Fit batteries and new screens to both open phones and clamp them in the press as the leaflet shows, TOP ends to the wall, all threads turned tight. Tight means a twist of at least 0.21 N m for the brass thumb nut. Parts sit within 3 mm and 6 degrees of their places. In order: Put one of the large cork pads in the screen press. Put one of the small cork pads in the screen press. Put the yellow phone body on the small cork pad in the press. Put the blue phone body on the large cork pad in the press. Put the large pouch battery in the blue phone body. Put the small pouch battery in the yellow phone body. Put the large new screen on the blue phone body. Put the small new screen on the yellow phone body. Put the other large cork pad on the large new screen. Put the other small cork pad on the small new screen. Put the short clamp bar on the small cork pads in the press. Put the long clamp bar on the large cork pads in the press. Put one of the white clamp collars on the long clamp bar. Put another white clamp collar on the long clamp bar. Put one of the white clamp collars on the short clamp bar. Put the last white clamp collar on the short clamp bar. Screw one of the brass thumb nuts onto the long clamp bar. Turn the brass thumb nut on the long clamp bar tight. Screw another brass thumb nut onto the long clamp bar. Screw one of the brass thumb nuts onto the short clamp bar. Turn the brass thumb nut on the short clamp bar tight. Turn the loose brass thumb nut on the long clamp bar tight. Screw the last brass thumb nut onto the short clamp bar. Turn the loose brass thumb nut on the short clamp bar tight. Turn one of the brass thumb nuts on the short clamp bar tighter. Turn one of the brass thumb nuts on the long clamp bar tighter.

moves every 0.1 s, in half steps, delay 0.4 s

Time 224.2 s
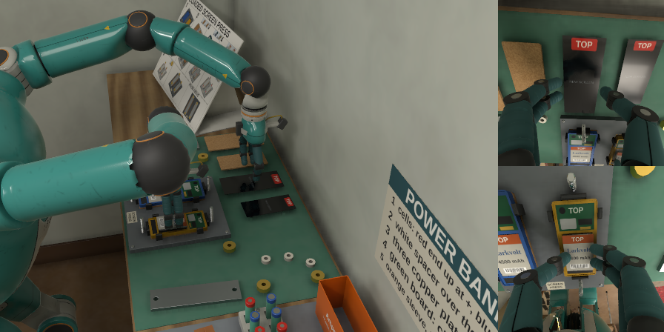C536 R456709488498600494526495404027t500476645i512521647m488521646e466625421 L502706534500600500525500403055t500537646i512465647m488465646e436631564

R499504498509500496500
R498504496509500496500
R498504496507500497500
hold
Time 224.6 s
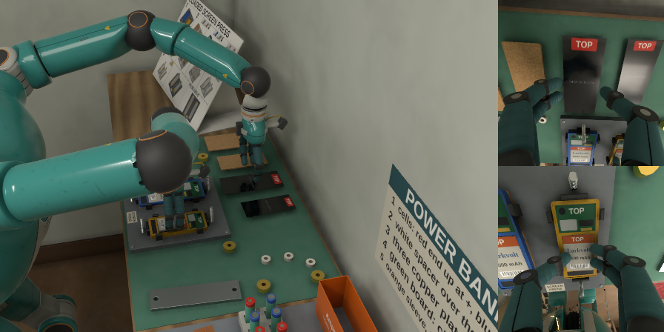C536 R456710488498600494525494403027t500476645i512521647m488521646e466625421 L502706534500600500525500403055t500537646i512465647m488465646e436631564

hold
L499510498
R500500500t500504499i500498499m500498499 L497518499500502500500
R500498500t500499500i500502500m500502500 L497526499
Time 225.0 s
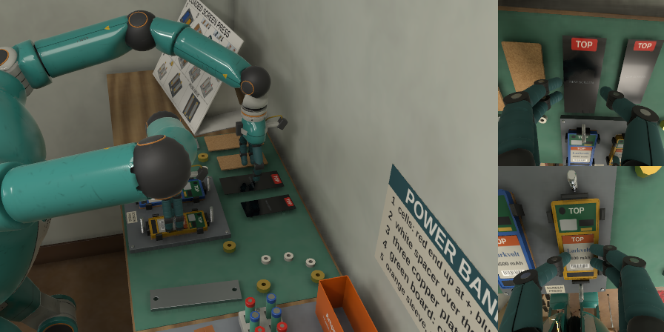C536 R456711488500600500525500403027t500476645i512521647m488521647e466625418 L502706533500600500525500403055t500537646i512465647m488465646e436631564

R500496500t500497500i500505500m500505500 L498528501
R502486499t500496500i500506500m500506500 L498524501
R505476497500498500500i500504500m500504500 L500516500t500496500i500504500m500504500
R519462493500490500500 L500508500t500495500i500505500m500505500
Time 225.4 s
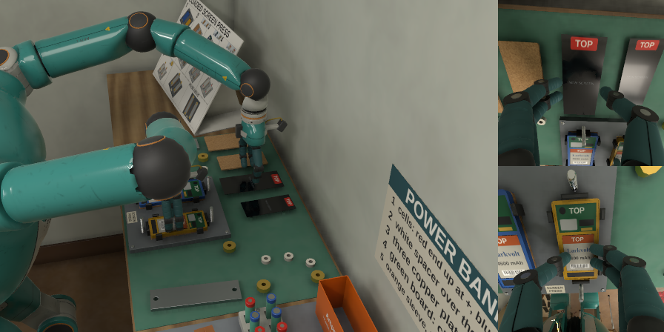C536 R456711488500600500525500403028t500476645i512521647m488521646e466625418 L501708533500600500524500403055t500537646i512465647m488465646e436633564

R537454485500480500500t500496500i500504500m500504500e489480472 L500504500t500495500i500505500m500505500
R561464474500468500500m500503500e490490465 Lt500495500i500505500m500505500
R576480469500460500500e495506465 Lt500495500i500505500m500501500
R574492470501460502500t500499500i500501500e498514472 Lt500499500i500501500
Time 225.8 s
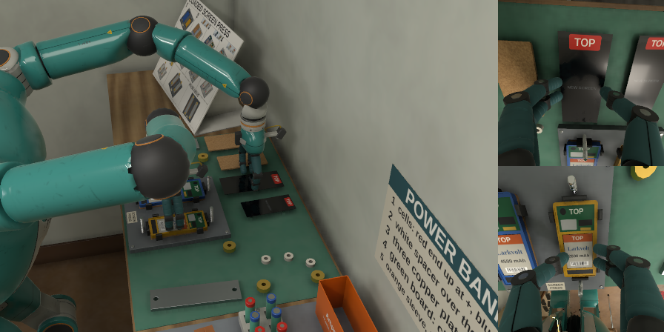C536 R457707487500600500527500404036t500473645i512526647m488526646e465623416 L501713533500600500524500403052t500535646i512466647m488466647e437635564

R563498475500466500500 Lt500496499i500504499m500504499
R545500484500476500500 L500502500t500494498i500505499m500505499
R526500490500484500500 L500496500
R511500495 L500482500
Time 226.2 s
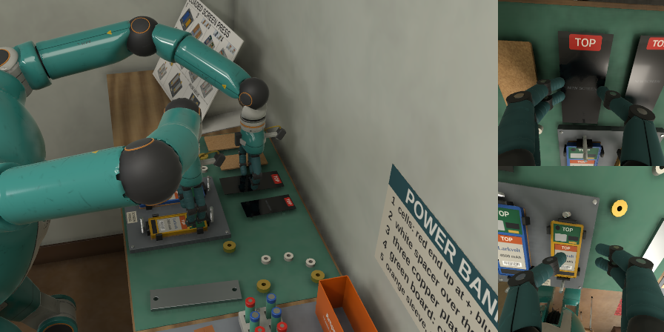C536 R471700482500600500550500413043t500469645i512530647m488529647e463623409 L501713533500600500524500403047t500532646i512468647m488468647e437635564

R504500498 L497464499t500494499e492474502
R500500500499500498500 L487444495e486454504
L469432490e480448518
L434446480e468442535
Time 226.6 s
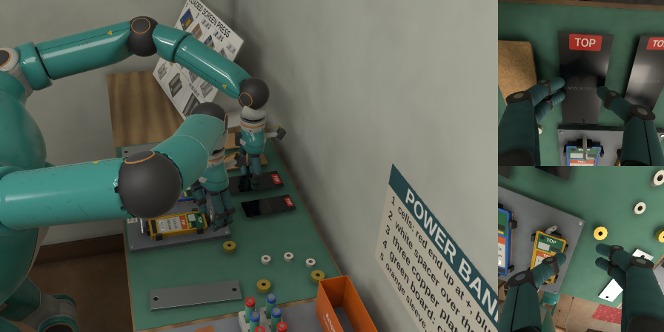C536 R479700479499600500564501423043t500469645i512530647m488529647e463625407 L501712533499600500524500403047t500532645i512468647m488468647e436634565

L404464469
L387488466
L387492464500498500500
L385502465e466460522
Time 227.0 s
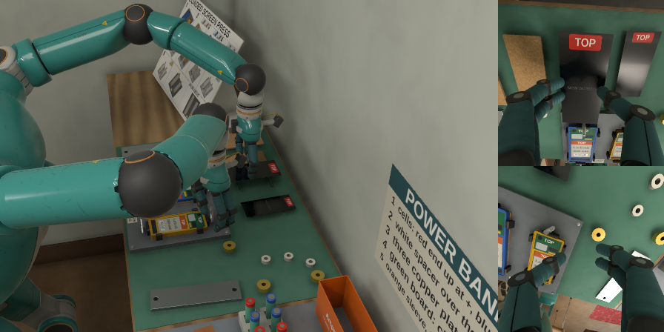C536 R479700478500600500564500423043t500469645i512530647m488529647e463624407 L496700532500600500524500403047t500532645i512468647m488468647e432622569

L387508466e471462513
L403522472
L428536478499500503500
L464542488
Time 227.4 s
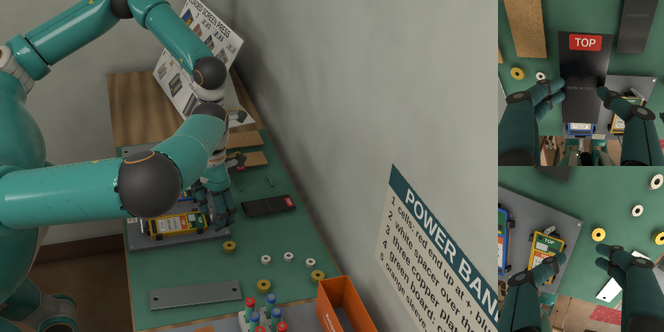C536 R479700479500600500564500423043t500469645i512530647m488529647e463625407 L472697524501600500524500403047t500532645i512468647m488468647e423612576

L489538496
L500522500
L500506500
hold
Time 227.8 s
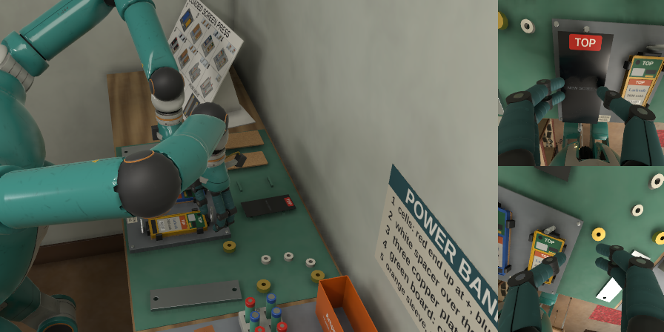C536 R479700479500600500564500423043t500469645i512530647m488529647e463624407 L453703519500600500525500403047t500532645i512468647m488468647e422610576

hold
L500502500496500500500
L497506499494500501500
L497508499496500500500
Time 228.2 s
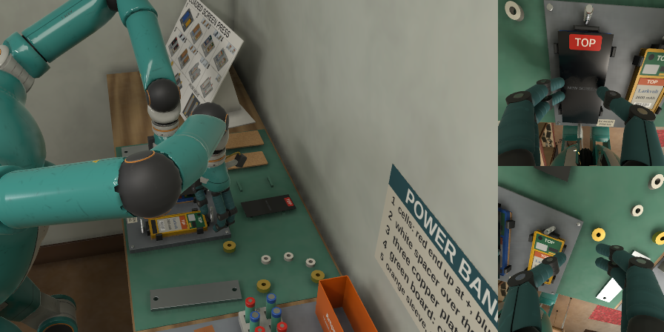C536 R479700479500600500564500423043t500469645i512530647m488529647e463624407 L453707518500600500525500403047t500532645i512468647m488468647e423612576

L500506500
L503502503
L504500505
L502502504503500501500
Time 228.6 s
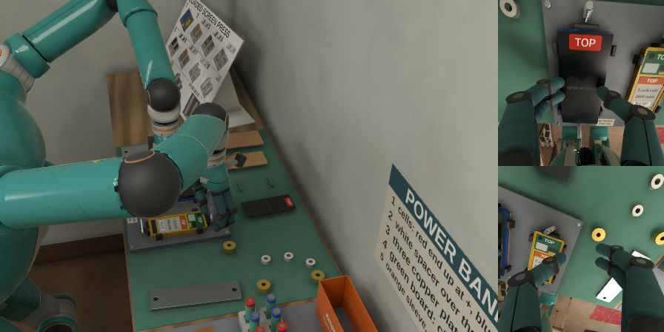C536 R479700479500600500564500423043t500469645i512530647m488529647e463624407 L452708518500600497525497403047t500532645i512468647m488468647e423613578

L500504500506500499500
L498502496506500499500
L498502496504500500500
L499500498
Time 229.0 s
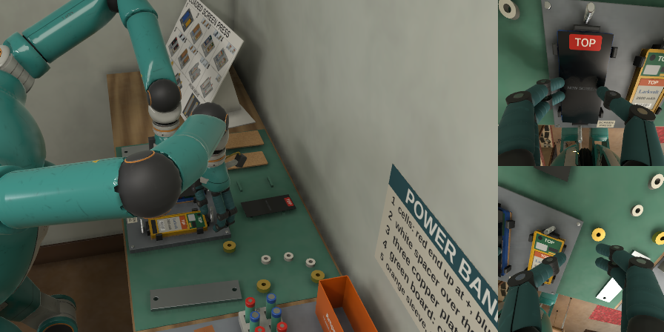C536 R479700479500600500564500423043t500469645i512530647m488529647e463624407 L453708519500600498525498403047t500532645i512468647m488468647e423613578

hold
hold
hold
R508500507500504500500 Lt500495499i500504499m500504499
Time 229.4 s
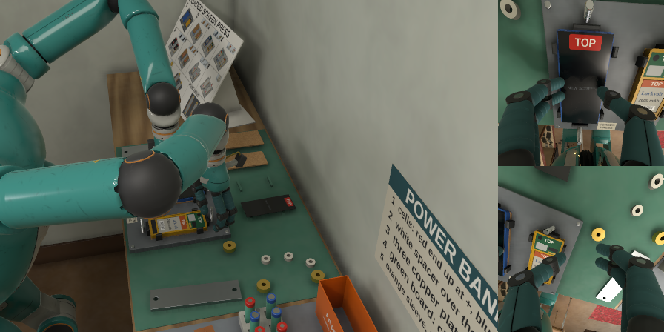C536 R479700479500600500564500423043t500469645i512530647m488529647e463624407 L453709518500600501525501403047t500532645i512468647m488468647e424613575

R519500518500508500500 L500498500t500499500i500501500m500501500
R534500535500514500500 Lt500503500i500497500m500497500
R549500548500520500500 L501496502t500505500i500496500m500496500
R562500562500526500500 L503490505t500505500i500496500
R572500570500528500500 L509484514t500503500
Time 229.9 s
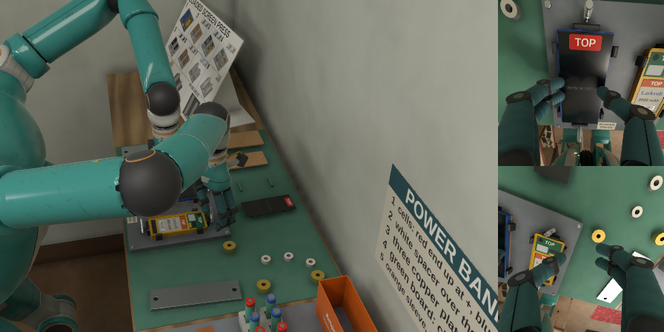C536 R481700480500600500561500421043t500469645i512530647m488529647e464625409 L452709518500600501525501403047t500532645i512468647m488468647e424613575

R576502575500530500500 L522484538
R574508574502530499500 L535486561500502500500t500502500i500498500m500498500e477502537
R565520565502528499500 L547492582e475508542
R551528549500522500500 L554498594500502500500e475518547
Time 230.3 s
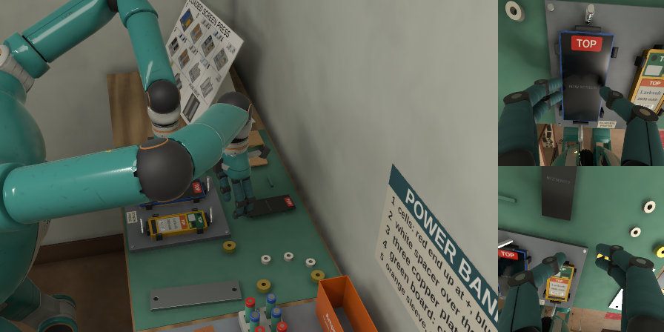C536 R495700493500600499546500411043t500469645i512530647m488529647e467628425 L453707520500600501525501403055t500537645i512465647m488465647e423612577

R530530528499512498500 L556500598500502500500e478522543
R514526511 L557500599500502500500e483522534
R505514502501502497500 L556500598
L556502598500502500500
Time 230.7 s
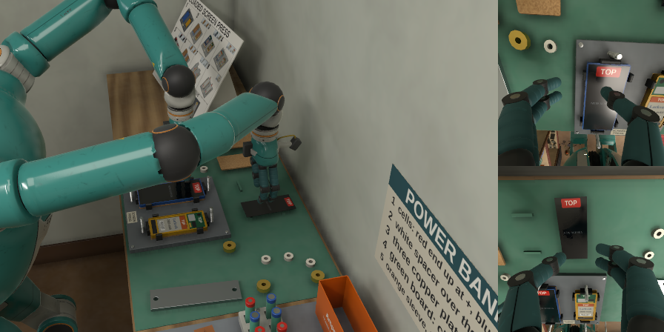C536 R509704508499600500527500404043t500469645i512530647m488529647e466637446 L463705537500600501523501403058t500538645i512463647m488463647e418614586

L556500598499504498500
L556500598
L548500586502502499500
L541500569502502499500
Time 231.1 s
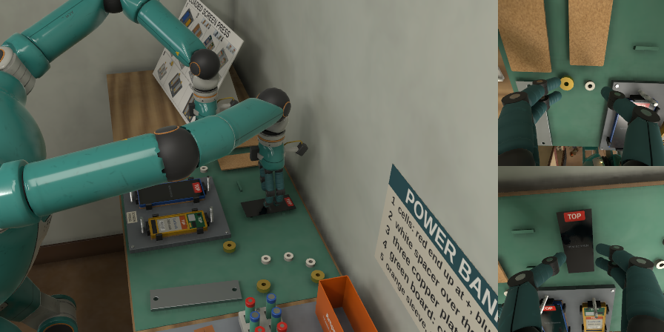C536 R510708509500600500525500403043t500469645i512530647m488529647e466640449 L476705558499600500522500402058t500539645i512463647m488463647e415620593

L528502547
L514506526
L507504510
hold
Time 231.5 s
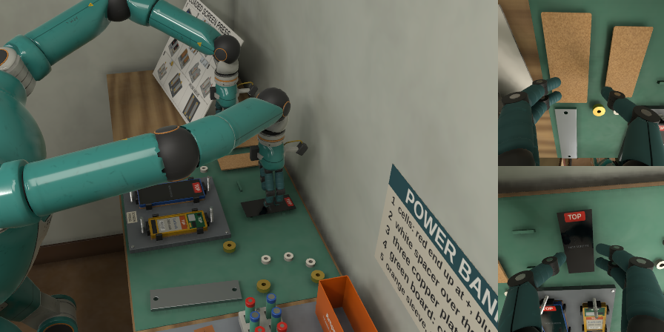C536 R510708509500600500525500403043t500469645i512530647m488529647e466639449 L486704578500600500520500402058t500539645i512463647m488463647e417626594

L500500500
hold
R500502500
R501508502500496500500
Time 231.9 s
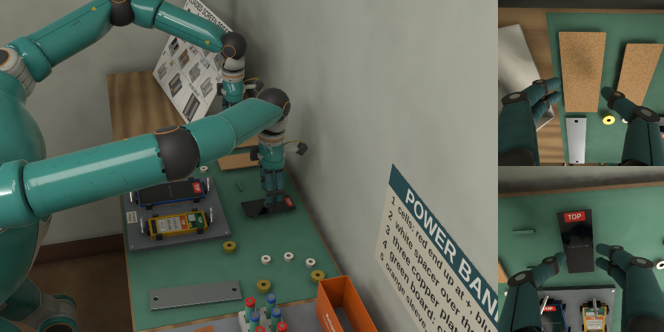C536 R510708509500600500525500403043t500469645i512530647m488529647e466639449 L488705581500600500520500402059t500539645i512463647m488463647e418628594

R502518504500492500500
R502526504500492500500
R502528504
R501524502500498500500
R500516500t500504500i500495500m500496500
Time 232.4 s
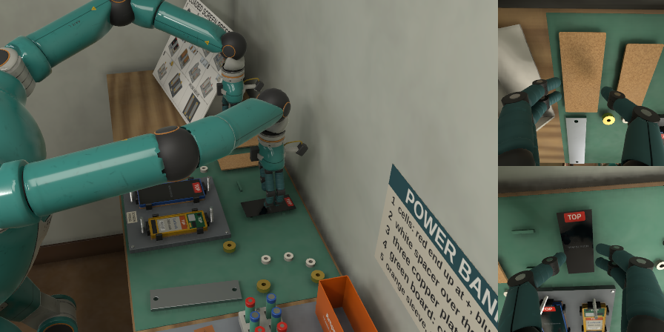C536 R510709509500600500527500404043t500469645i512530647m488529647e466641450 L488705581500600500520500402059t500539645i512463647m488463647e417628594

R502508499t500505500m500495500
R500504500i500495500m500495500
Rt500500501i500494500m500495500
Rm500495500
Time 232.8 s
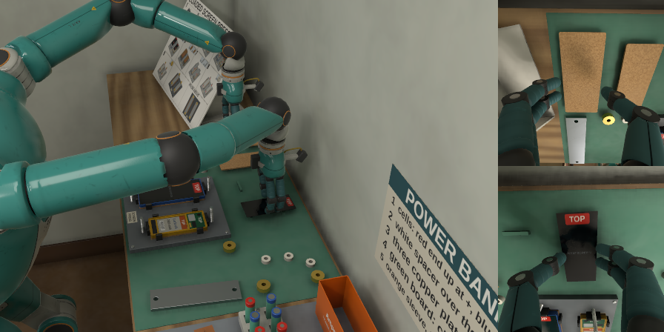C536 R511714510500600500530500404043t500469645i512529647m488529647e466644451 L488705581500600500520500402059t500539645i512463647m488463647e417628594

Ri500494500m500494500
Rt500500499i500493499
R499504503i500494499m500499499
R499500503t500506499i500497499m500497499
R498488501t500509498i500495498m500495498
R493470499m500495499
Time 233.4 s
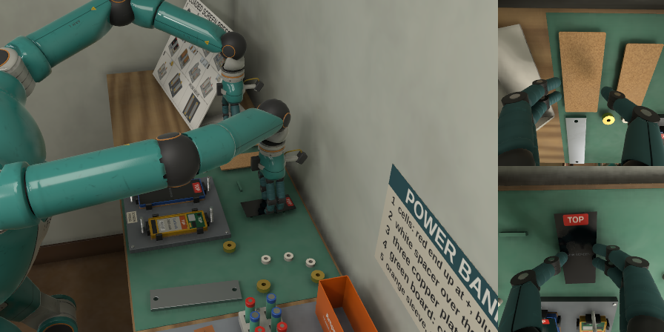C536 R511714509500600500529500404036t500471646i512524647m488524647e466644451 L488705581500600500520500402059t500539645i512463647m488463647e417628594

R473448490
R450438481e504438446
R427444470500502500500
R410460462500504500500
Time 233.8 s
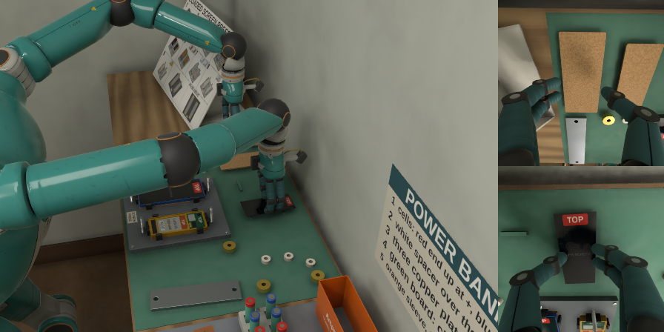C536 R510713510500600500530500404036t500471646i512524647m488524647e466642450 L488705581500600500520500402059t500539645i512463647m488463647e417628594

R398480459
R390492456499502503500
R384500454499504503500e489468439
R387504455e487470449
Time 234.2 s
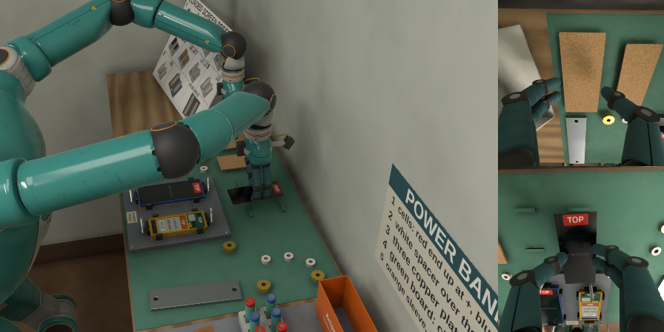C536 R498701504501600500528500404036t500471646i512524647m488524647e467628434 L488705581500600500520500402059t500539645i512463647m488463647e418628594

R400518460499502503500e491484462
R421534468e497498479
R453542480498502501500
R482538495
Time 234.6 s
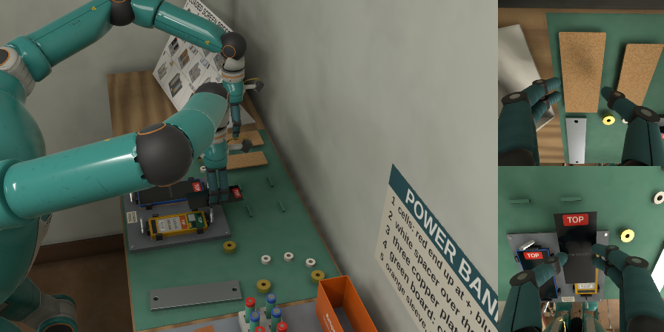C536 R473699494501600500526500403036t500471646i512524647m488524647e464621421 L488705581500600500520500402059t500539645i512463647m488463647e417628594

R497526499
hold
R500500500
hold
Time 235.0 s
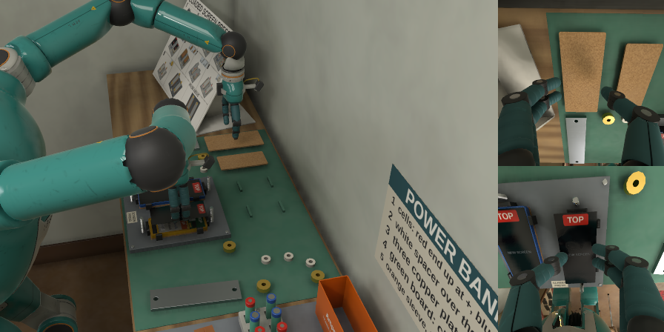C536 R459706488500600500525500403036t500471646i512524647m488524647e465622418 L488705581500600500520500402059t500539645i512463647m488463647e417628594

hold
R502504499496500502500
R502508499489498505500
R500508500491498504500
R498506501
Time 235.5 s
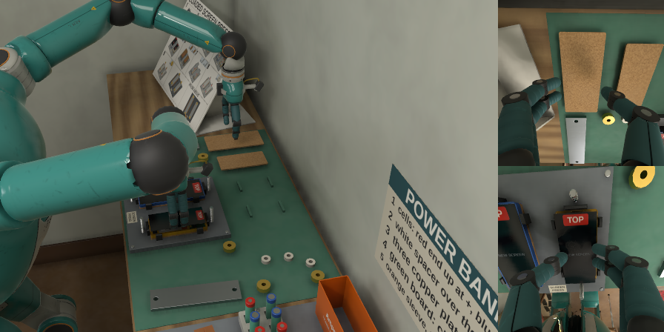C536 R459708488500600499525500403036t500471646i512524647m488524647e465623419 L488705581500600500520500402059t500539645i512463647m488463647e417628594

R502504504
R503502505
R502500504502500499500
R500502500506500499500
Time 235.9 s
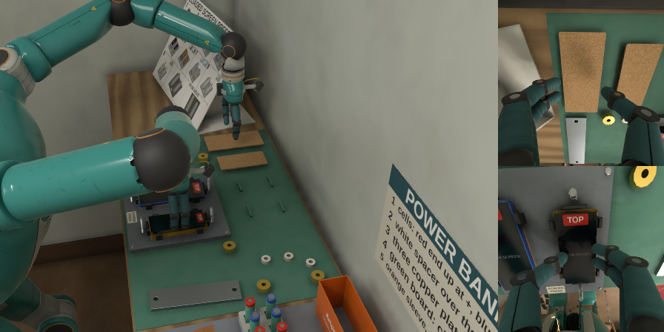C536 R459709488498600494526495404036t500471646i512524647m488524647e465624421 L488705581500600500520500402059t500539645i512463647m488463647e417628594

R498502496508500498500
R500502496
R499500498502500499500
hold
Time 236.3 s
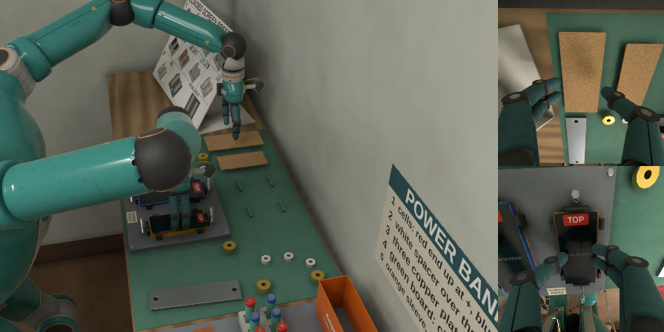C536 R459710489498600496526496403036t500471646i512524647m488524647e466624421 L488705581500600500520500402059t500539645i512463647m488463647e417628594

R500500500
hold
hold
Rt500506499i500496499m500496499 L502508499500498500500
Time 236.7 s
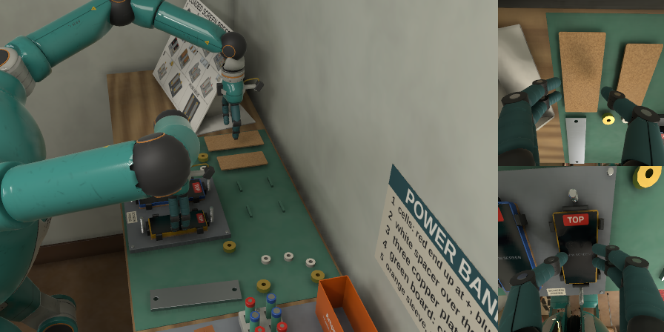C536 R459710488499600499526499403036t500471646i512524647m488524647e465624419 L488705581500600500520500402059t500539645i512463647m488463647e417628594

R500498500t500502499i500501499m500501499 L502516499500494500500
Rt500498500i500505500m500504500 L503524501500494500500
R500496500i500505500m500505500 L503528501500496500500e507508497
R501492493t500497500i500505500m500505500 L500526500e507504497
R506486484i500502500m500503500 L499518498t500497500i500502500m500502500
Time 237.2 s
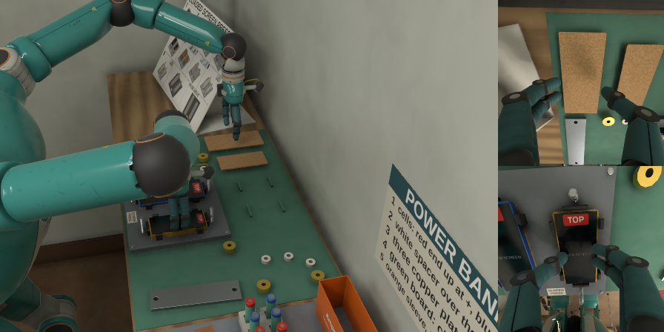C536 R459710488499600499526499403036t500472646i512524647m488525647e465624419 L489707581500600500522500402059t500539645i512463647m488463647e418629593

R512486459500502500500m500501500 L499510498t500495500i500505500m500505500
R519490432t500501500i500499500m500498500 L500504500t500495500
R525496407500504500500t500504499i500497499m500497499e475496403 Lt500495500i500505500m500505500
R531498391502504499500t500501500i500499500m500499500e463498391 Lt500495500i500505500m500505500
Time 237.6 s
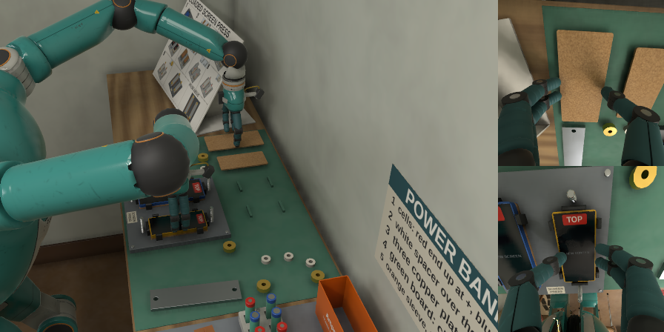C536 R460708487499600499526499403043t500469645i512530647m488530647e465623417 L489712581500600500524500403058t500538645i512463647m488463647e419630593

R533500386502504499500e453502389 Lt500499500i500501500m500501500
R533502386499504498500 Lt500495499i500504499m500504499
R528500399 L499502498t500494498i500505499m500505499
R525500411498502501500 L500500500
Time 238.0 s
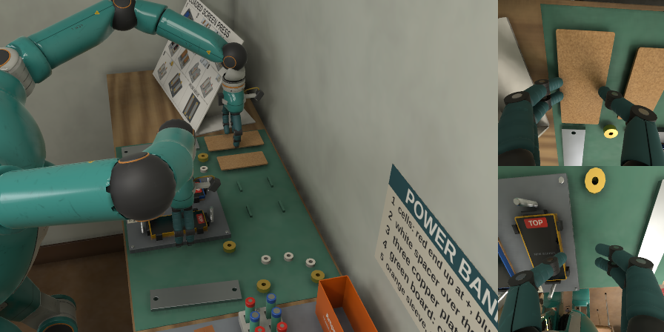C536 R465707468499600500523500403040t500471645i512528646m488528646e459623397 L489712581500600500524500403051t500534646i512466647m488466647e419630593

R517504437500502500500 L500488500t500494499
R510504465499502498500 L499472498
R504504485 L495452489
R502502495 L488438479
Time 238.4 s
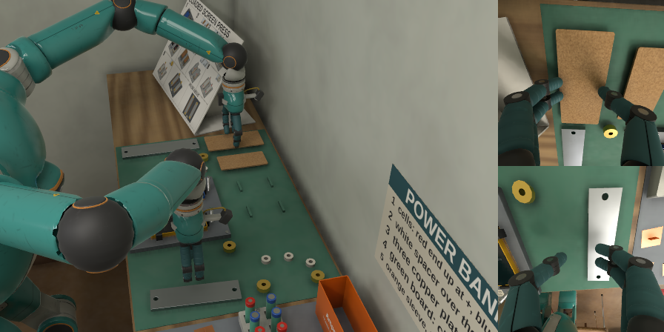C536 R471707445499600500521500402041t500470645i512529647m488529647e448625378 L489712581500600500524500403051t500534645i512466647m488466647e419630593

L473442451
L455458422
L447478408
L445492404e491464489
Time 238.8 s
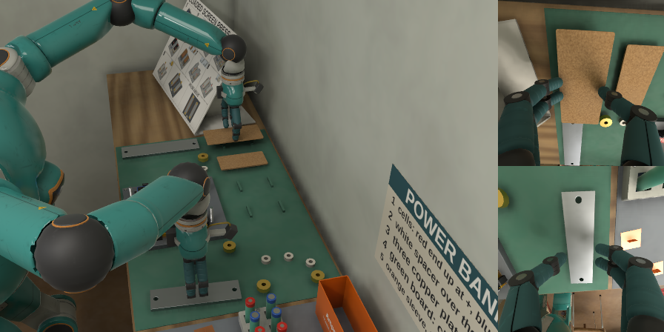C536 R473708440500600500520500402041t500470645i512529647m488529647e445626374 L488703579500600500524500403051t500534645i512466647m488466647e417625593

L443500401498498501500
L443500401
L444500402
L444500402
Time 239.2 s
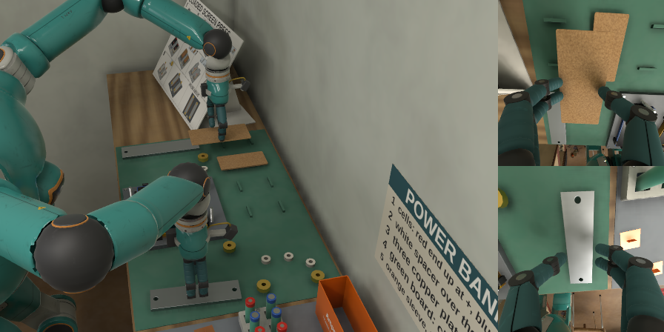C536 R473708440500600500520500402041t500470645i512529647m488529647e445626374 L477697560500600500524500403051t500534645i512466647m488466647e413617593

L443502401
L444504402e523476450
L453516418
L465530439
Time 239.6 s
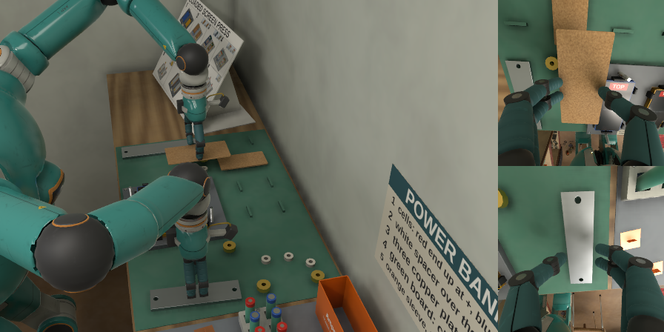C536 R473708440500600500520500402041t500470645i512529647m488529647e445626374 L464697538501600500525500403051t500534645i512466647m488466647e415612587

L480536465499500503500
L492534488
L500522500
hold
